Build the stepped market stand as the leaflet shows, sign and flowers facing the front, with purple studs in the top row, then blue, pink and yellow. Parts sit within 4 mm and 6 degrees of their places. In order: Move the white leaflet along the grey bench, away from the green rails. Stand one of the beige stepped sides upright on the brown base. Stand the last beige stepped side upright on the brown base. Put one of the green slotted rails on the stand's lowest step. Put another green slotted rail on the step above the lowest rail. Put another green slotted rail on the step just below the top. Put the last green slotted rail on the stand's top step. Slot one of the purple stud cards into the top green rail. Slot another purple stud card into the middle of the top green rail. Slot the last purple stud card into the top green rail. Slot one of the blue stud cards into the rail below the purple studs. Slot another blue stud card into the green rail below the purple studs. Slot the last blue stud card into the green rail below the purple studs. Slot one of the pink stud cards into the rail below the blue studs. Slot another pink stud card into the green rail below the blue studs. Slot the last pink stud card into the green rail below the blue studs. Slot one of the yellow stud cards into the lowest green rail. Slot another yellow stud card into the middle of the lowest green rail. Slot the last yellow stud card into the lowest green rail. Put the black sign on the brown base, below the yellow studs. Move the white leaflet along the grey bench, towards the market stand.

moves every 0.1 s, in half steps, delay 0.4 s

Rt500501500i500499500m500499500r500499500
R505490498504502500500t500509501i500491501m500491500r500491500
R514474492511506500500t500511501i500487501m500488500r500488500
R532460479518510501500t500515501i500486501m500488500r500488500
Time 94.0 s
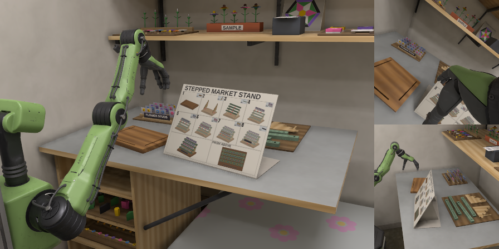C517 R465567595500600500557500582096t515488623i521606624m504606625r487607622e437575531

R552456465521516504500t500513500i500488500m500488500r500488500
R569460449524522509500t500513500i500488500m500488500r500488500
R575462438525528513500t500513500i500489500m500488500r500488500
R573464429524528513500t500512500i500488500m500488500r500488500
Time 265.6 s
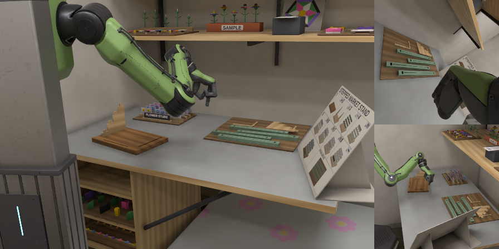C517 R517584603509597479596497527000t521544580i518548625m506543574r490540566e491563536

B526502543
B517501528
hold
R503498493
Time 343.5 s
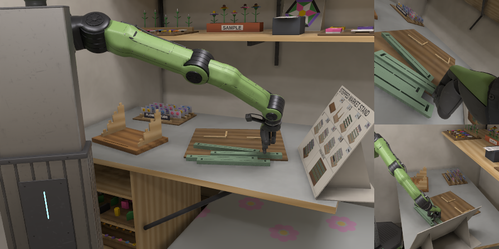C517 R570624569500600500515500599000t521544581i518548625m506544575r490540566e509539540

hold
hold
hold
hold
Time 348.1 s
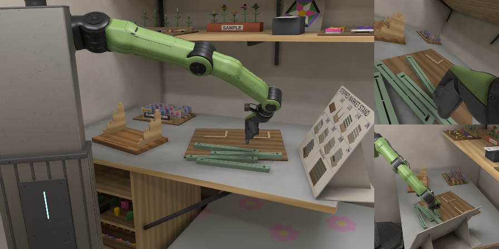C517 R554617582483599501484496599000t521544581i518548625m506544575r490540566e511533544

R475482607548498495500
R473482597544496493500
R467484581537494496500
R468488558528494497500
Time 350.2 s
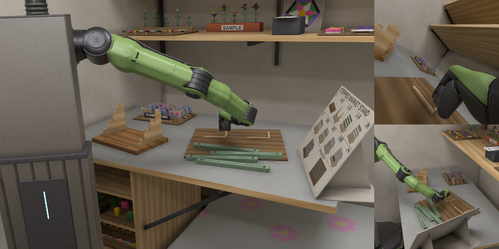C517 R534622631481585550468447578000t521544581i518548625m506544575r490540566e507555553

R495506498497500501500
R489510495
R491508496
R496502498500500500500
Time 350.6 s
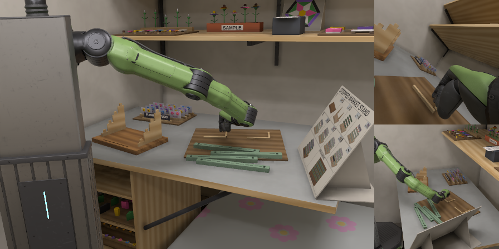C517 R534622631481585550468447578000t521544581i518548625m506544575r490540566e507555553

hold
hold
R500504500e500504500
R498518499e500518500
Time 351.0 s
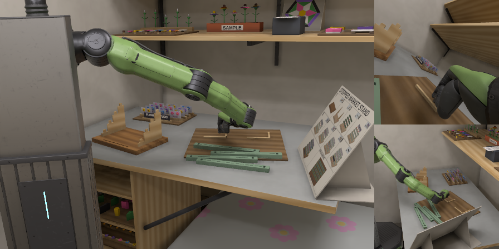C517 R533623631480585549468447579000t521544581i518548625m506544575r490540566e507556552

R498532499e500530500
R502536501e502536501
R502530501e501532503
Re502516501
hold
Ri499500500
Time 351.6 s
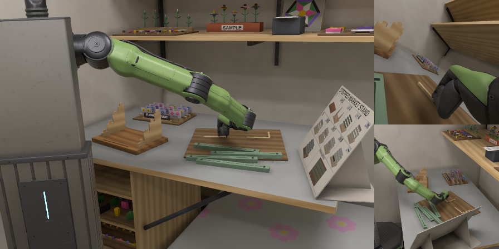C517 R533627630480585549468447579000t521544581i518548625m506544575r490540566e507559552

hold
hold
R504502506500504500500
R509502515500508500500
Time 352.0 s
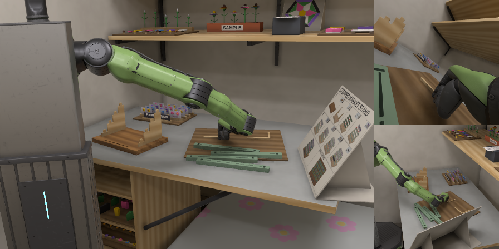C517 R533631631480585549468447579000t521544581i518548625m506544575r490540566e507563552

R511502520500510500500
R515502522498512499500
R517504525498514499500
R519504530500516500500i499503501
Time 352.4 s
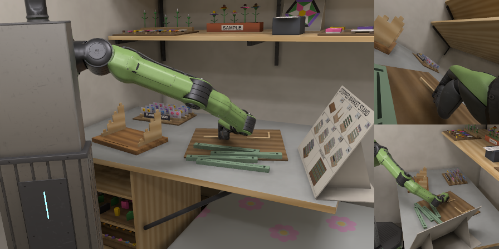C517 R533631631481585549470447579000t521544581i517548625m506544575r490540566e507563552

R521504533501518498500i499504501
R523504536501522498500
R523504538501524498500i499505501
R523504536501524498500i499504501
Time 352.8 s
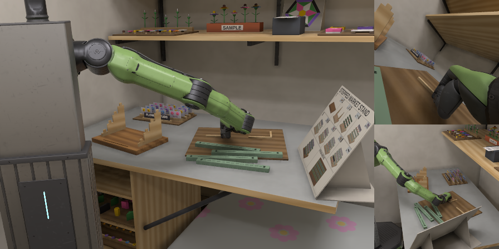C517 R537631636486585550477448582000t521544580i518545624m506544575r490540566e507564553

R523504536501524498500i498507502
R524504539501524498500i498508503
R524504539501526498500
R523504538503526499500i498507502
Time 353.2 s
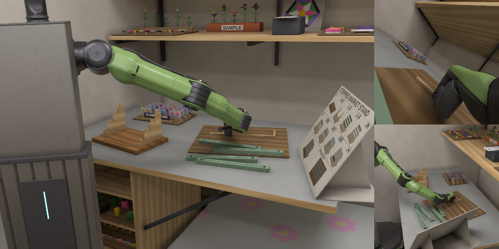C517 R542631643494585552490447585000t521544580i518544623m506544575r490540566e506566555

R523504538503526499500
R524504541503526497500i499504501
R522504540503526497500
R523504538502526496500i499505502
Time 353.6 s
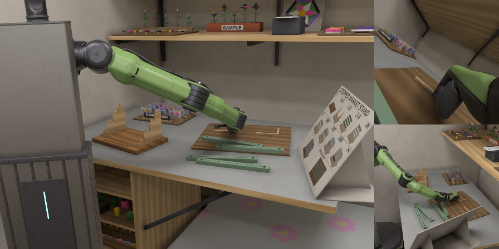C517 R547631651505585553505447585000t521544580i517547624m506544575r490540566e505568558

R523504538502526496500
R524504539502526496500
R521502537502524496500i499503501
R517502531501520498500i499504501
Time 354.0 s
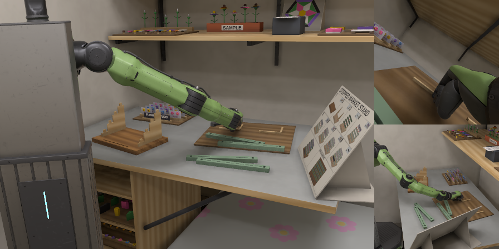C517 R552631659517583553521445581000t521544580i517547624m506544575r490540566e502572562

R513502525501514498500
R512504518501510498500i499506502
R506504511500506500500
hold
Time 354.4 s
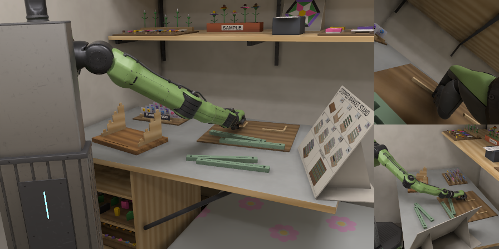C517 R557631666528582550534443575000t521544580i517547624m506544575r490540566e498576569

R502504501
R500504500500498500500i498507502
hold
Ri498507502
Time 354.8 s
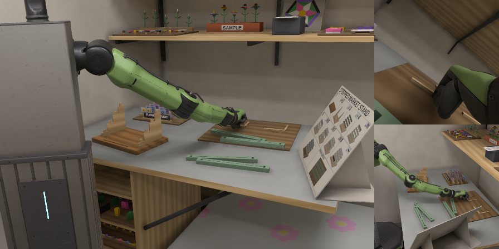C517 R559631669531582548538443573000t521544580i517547624m506544575r490540566e495578575

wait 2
R501498503
R501484503e501484498
R501468503e500468500
R500456500e500458500
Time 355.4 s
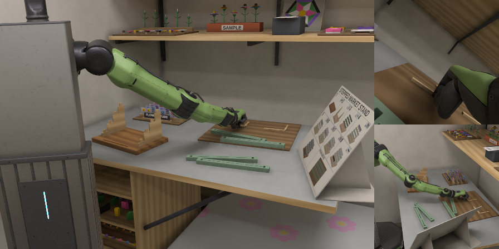C517 R558631669531582548537443573000t521544580i517548624m506544575r490540566e495578574

R498462499i500499500e499462502
R498476499i501495499e499476502
R500494500i501495498
Ri501496499
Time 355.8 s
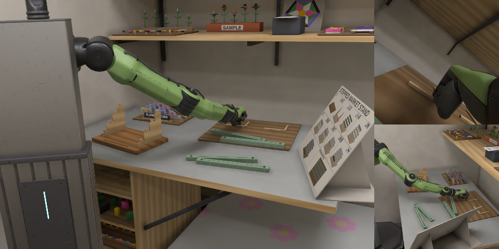C517 R559626669531582548538443573000t521544580i516553626m506544575r490540566e496574574

hold
hold
hold
R503478499
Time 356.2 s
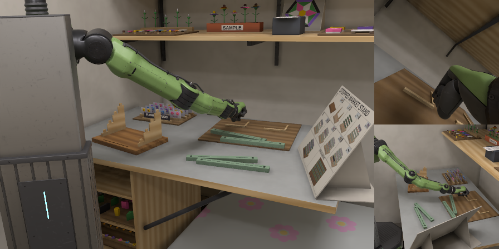C517 R558622669531582548538443573000t521544580i517547624m506544575r490540566e495569574

R505458498
R501460498
R496474500499500502500
R496488500
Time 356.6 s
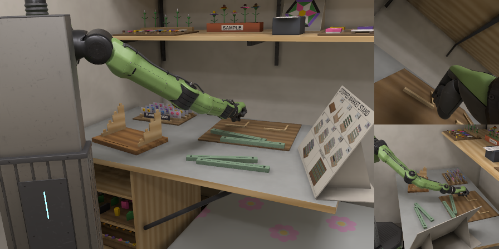C517 R558622669531582548538443573000t521544580i518547624m506544575r490540566e495569574

hold
hold
hold
Rt500500502i499503501
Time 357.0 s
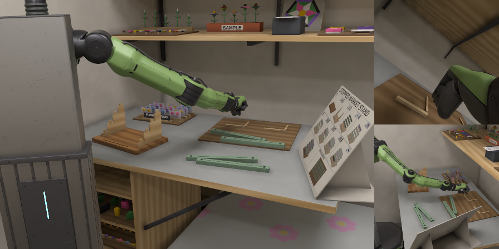C517 R559614669531582548538444573000t521544580i518548624m506544575r490540566e500565570

Rt499498518i499518504m500501511
Rt497481538i501538504m499514534
Rt495458541i504545501m499537547
Rt495448525i505537498m500558538
Rt497462508i506524496m501545518
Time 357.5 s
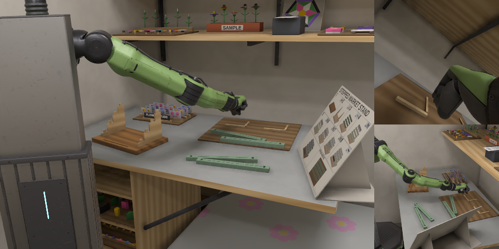C517 R559615669530583548538444573000t521544582i517549625m506544575r490540566e500564569

Rt499479498i504515496m501527502
Rm501512499
hold
hold
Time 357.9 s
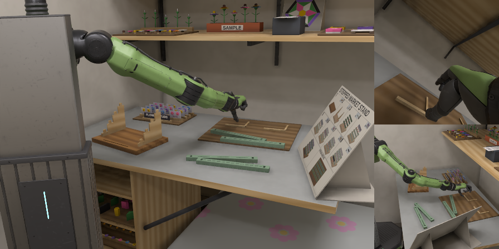C517 R559615669530583548538444573075t516501625i521595627m505587625r490540566e500564569

hold
hold
hold
hold
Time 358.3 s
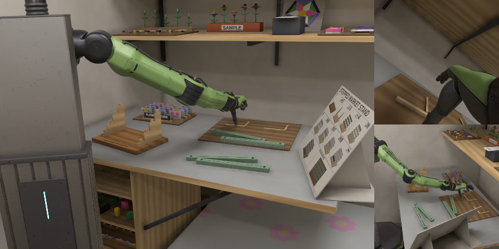C517 R559615669530583548538444573096t515488623i524603625m506606625r490540566e500564569

hold
hold
hold
R499498502
R499488502e500490500
R500480500e500480500
R501478498e500478500
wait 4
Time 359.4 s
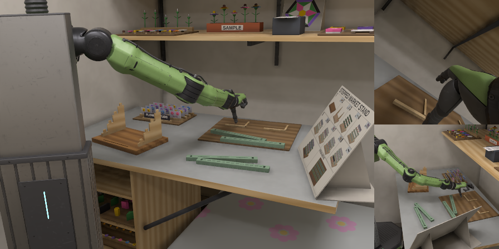C517 R559612669531582548538444573096t515488623i524603625m506606625r490540566e500562569

hold
R498498499
hold
R504492495t500512501i500493500m500492500
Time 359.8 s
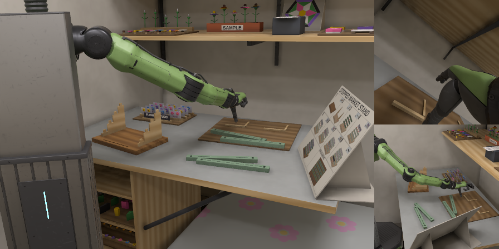C517 R559611669530582548538444573096t515488623i524603625m506606625r490540566e500561569

R511478485499500502500t500516501i500489500m500487500
R520472465496502505500t500515501i500489500m500487500
R526480441491502511500t500512500i500490499m500488500
R526490426486502518500t499514500i500488500m500488500
R520498424483500523500t499514500i500488500m500488500
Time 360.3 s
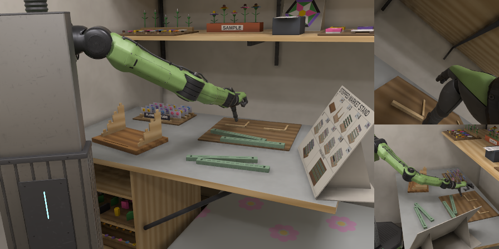C517 R559610668530583547538444574092t515494624i524599626m506602625r490540566e501560569

R507504429479500528500t500512500i500487500m500488500
R491508440473500532500t500510500i500488500m500488500
R473518451468502534500t500499500i500497500m500495500
R454536460462506536500t501505499i500498500m500497500r500500499
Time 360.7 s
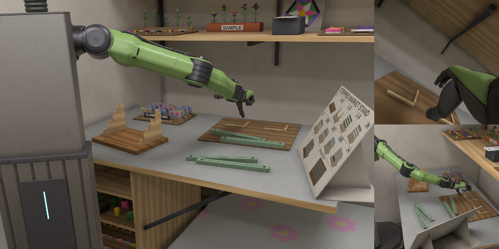C517 R565606655522589540544454577059t515511624i524584625m506586625r490540566e508547561

R447550466466510529500t501500500i500498500m500498500r500501500
R457552474475512513500t500503500i500496500m500495500r500500501
R471540481484512502500t500504500m500497500r500500501
R483524488493508497500t501516497i499492499m500492498r500500498
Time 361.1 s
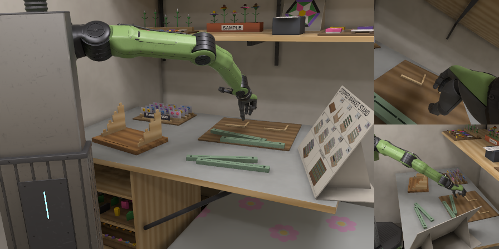C517 R561610642500598521553482583039t515520624i524574625m506574625r490540566e513527563

R493512495498504495500t500502500i500499500m500499500r500500499
Rt500497500
Rr500500501
hold
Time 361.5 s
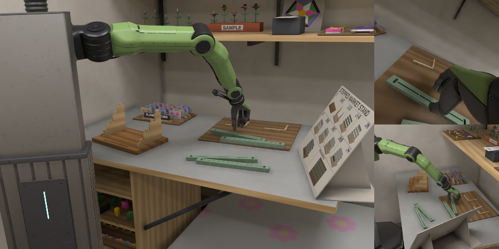C517 R552620636492600505560500580032t515524624i524570625m506571625r490540566e511520573

hold
R500498500
R500498500500498500500
hold
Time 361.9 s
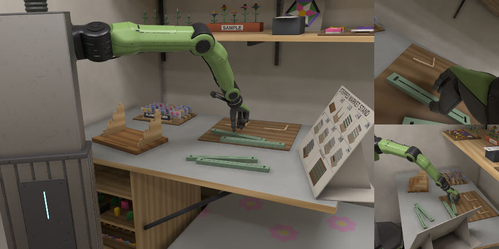C517 R552621636494600505561499579031t515524624i523569625m506570625r490540566e511520573

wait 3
R500504500
R500516500e499516502
R500530500e499530502
R501536503e499536502
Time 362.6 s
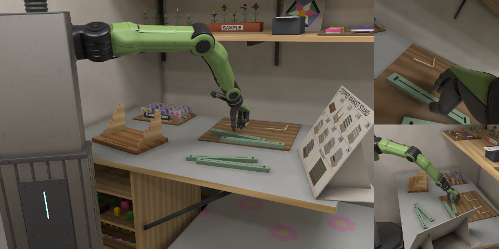C517 R552621635494600505561500580031t515524624i523569625m506570625r490540566e511520573

R501528503e499530502
R500512500
hold
hold
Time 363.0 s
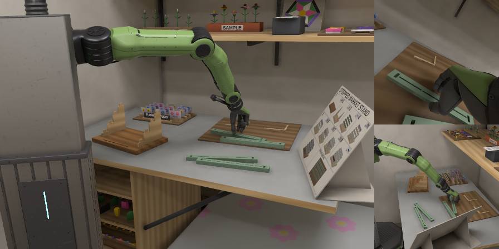C517 R552626635494600505561500579031t515524624i523569625m506570625r490540566e511524573

Rt500504500i500495500m500495500
hold
Ri500495500
Rt500503501i500495500m500495500
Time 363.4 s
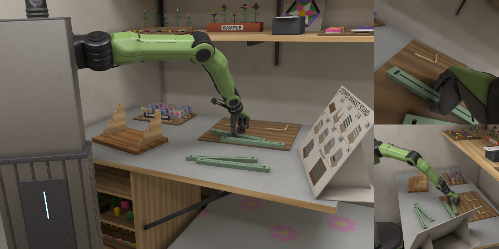C517 R552628636494600505561500580031t515524624i523569625m506570625r490540566e511527573

Rt500501500i500499500m500499500
Rt500505499i500498499m500498499r500500498
Rt500506498r500500497
Rt500508498i500496499m500496499
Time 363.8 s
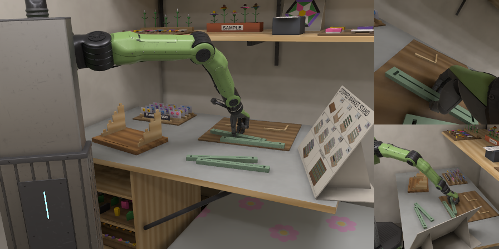C517 R552628636494600505561500579024t515526624i524565626m506566625r490540566e511527573

R500500500m500495499r500500497
Ri499495499r500500497
hold
Rm500497499r500499500
Rr500499500
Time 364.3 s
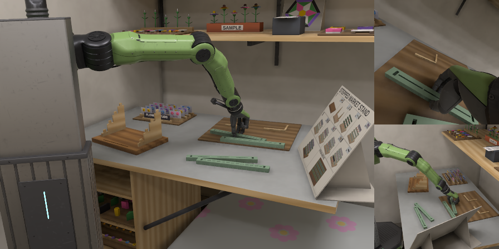C517 R552628636494600505561500579023t515527624i524565625m506565625r490540563e511527573

hold
Ri500496499r500499500
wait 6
R500496500
R500482500e499482502
R500468500e499468502
R498462499e499462502
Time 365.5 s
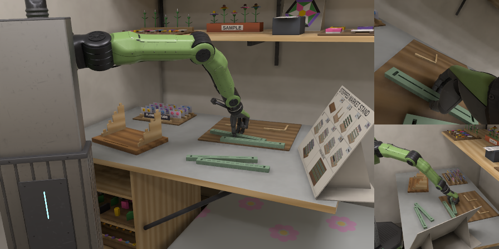C517 R552628636494600505561500579022t515527624i524564625m507564626r490539561e511527573

R496470498e500470500
R498486499
hold
hold
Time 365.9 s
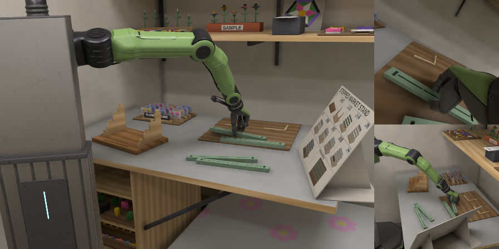C517 R552625636494600505561500579022t515527624i524564625m507564626r490539561e511524573

hold
hold
R501490503500498504500
R502482510502496510500
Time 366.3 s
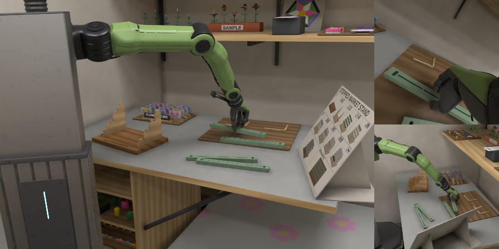C517 R552621635494600505561500580022t515527624i524564625m507564626r490539561e511520573

R492474527513494506500
R479472543524496500500
R462474558530500491500
R447474566532506486500
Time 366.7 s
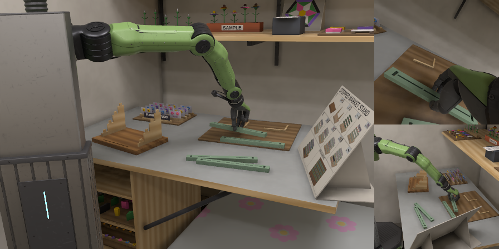C517 R552620636492600505560501580022t515527624i524564625m507564626r490539561e511520573

R441468570532506488500
R443462567528506490500
R452464555522504494500
R465472541517502496500
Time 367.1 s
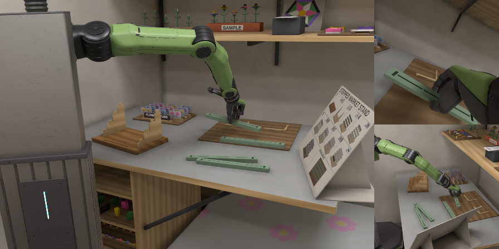C517 R546614647495597523558485580022t515527624i524564625m507565626r490539561e512522568

R476480529512500499500
R486486518
R494494508504500500500
R496498505
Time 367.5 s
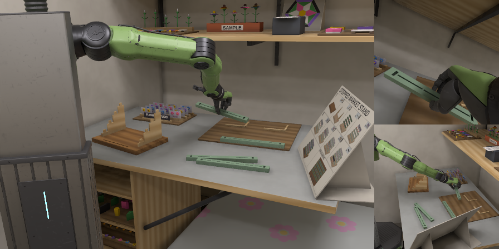C517 R536606661502592540560467573022t515527624i524564625m507565626r490539561e512531562

hold
hold
B499500499
B495500490
